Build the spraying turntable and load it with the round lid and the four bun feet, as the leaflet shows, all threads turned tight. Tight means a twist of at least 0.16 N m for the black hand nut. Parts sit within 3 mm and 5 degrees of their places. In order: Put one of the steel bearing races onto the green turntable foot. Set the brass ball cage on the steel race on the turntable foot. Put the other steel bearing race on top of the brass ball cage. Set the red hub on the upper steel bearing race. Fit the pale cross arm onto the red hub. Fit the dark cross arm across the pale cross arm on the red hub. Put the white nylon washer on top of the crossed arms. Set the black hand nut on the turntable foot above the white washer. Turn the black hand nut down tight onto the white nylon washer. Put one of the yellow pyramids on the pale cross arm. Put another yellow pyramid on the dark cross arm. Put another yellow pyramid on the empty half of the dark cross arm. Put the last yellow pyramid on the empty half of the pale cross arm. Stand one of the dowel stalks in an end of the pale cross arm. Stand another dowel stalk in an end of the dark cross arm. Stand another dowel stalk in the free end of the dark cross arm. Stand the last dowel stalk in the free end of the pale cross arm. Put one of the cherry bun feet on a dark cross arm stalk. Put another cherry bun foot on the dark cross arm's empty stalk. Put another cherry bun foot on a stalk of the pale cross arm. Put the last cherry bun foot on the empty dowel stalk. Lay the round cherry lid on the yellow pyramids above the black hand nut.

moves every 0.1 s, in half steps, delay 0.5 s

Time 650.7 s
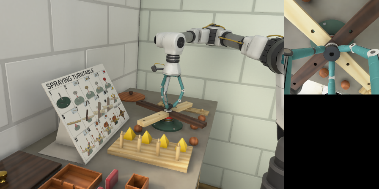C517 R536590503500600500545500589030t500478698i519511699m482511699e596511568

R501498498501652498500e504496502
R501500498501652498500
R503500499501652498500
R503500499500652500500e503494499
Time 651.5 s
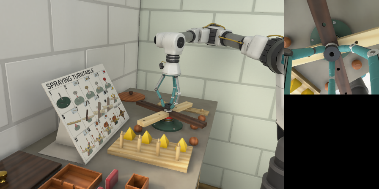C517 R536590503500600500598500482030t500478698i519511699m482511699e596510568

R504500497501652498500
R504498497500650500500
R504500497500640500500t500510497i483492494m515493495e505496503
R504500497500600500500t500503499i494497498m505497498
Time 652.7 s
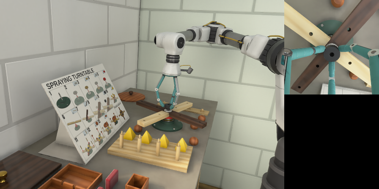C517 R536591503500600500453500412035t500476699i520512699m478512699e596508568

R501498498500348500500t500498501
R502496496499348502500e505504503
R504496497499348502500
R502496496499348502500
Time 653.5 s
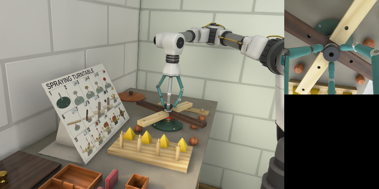C517 R536591503501600500589499455044t500471699i525514699m475514699e596509568

R501496498500348500500e505502503
R501498498499348502500
R502496496499348502500
R504498497500348500500
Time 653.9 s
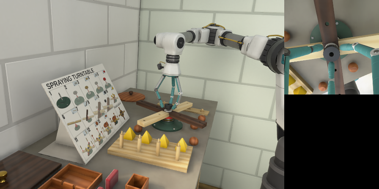C517 R536591503500600500593500536044t500471699i525514699m475514699e596511568

R501498498500348500500e504504502
R501498498500348500500
R501496498500348500500
R504498497500348500500
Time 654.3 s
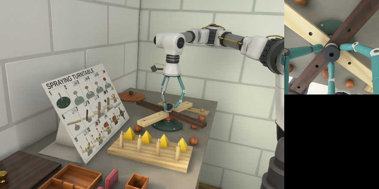C517 R536591503500600500536500593044t500471699i525514699m475514699e596511568

R503498499500348500500e505504503
R501498498500346500500
R502498496500346500500
R502498496500348500500
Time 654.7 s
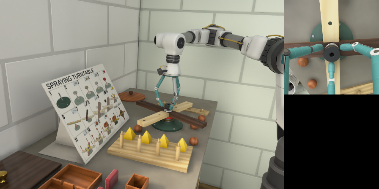C517 R536591503500600500455500589044t500471699i525514699m475514699e596512568

R502498496500358500500e502504501
R501498498500396500500
hold
hold
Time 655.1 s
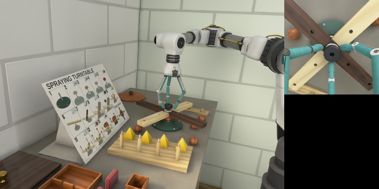C517 R536591503500600500403500526044t500471699i525514699m475514699e596512568

Rt500503500i498499500m502499500
Rt500508500i493496500m507497500
Rt500512500i490494500m510495500
Rt500502500i498499500m502499500
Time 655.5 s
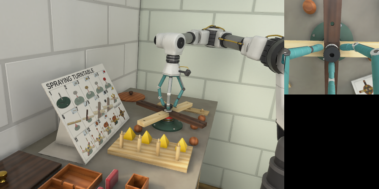C517 R536591503500600500410500457044t500471699i525514699m475514699e596513568

Rt500505498i492495497m508495497
Rt500512495i484491494m516491494
Rt500516494i480488492m520488492
Rm519489493
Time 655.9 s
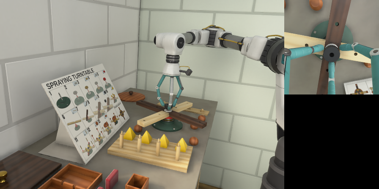C517 R536591503500600500413500451039t500475699i522513699m478513699e596513568

Rt500514496
hold
hold
R502496496500544500500
R502496496500590500500
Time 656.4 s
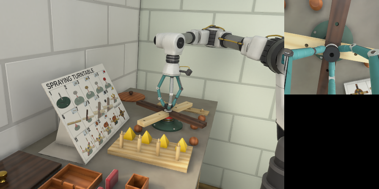C517 R536591503500600500413500452031t500479698i519512699m481512699e596513568

R502496496500628500500
R502496496500644500500e507498504
R502496496500650500500m517487493
R502496496500652500500
R504496497500652500500e503494499
R504496497501652498500
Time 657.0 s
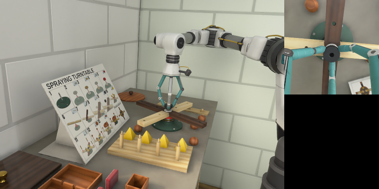C517 R536591503500600500403500477031t500479698i519511699m482512699e596513568

R504496497501654498500
R502496496500654500500
R504496497500654500500e503496499
R504496497500652500500
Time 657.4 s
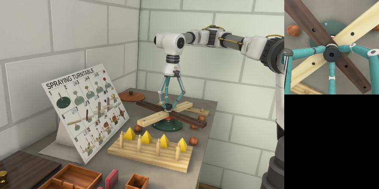C517 R536591503500600500416500555031t500479698i519511699m481512699e596513568

R504496497500652500500
R502496496500652500500e505498503
R502496496500652500500
R502496496501652498500t500514496i480490493m516486494
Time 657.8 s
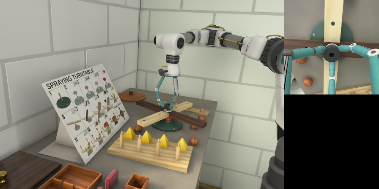C517 R536591503500600500475500597031t500479698i519511699m482512698e596512568

R502496496501654498500e504494502
R502496496501654498500
R502496496500654500500
R502498496500652500500e505498503
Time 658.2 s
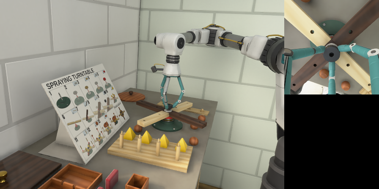C517 R536591503500600500563500578031t500479699i520511699m482512698e596511568

R502496496500652500500
R502496496500652500500
R502496496501652498500e505494503
R502496496501652498500
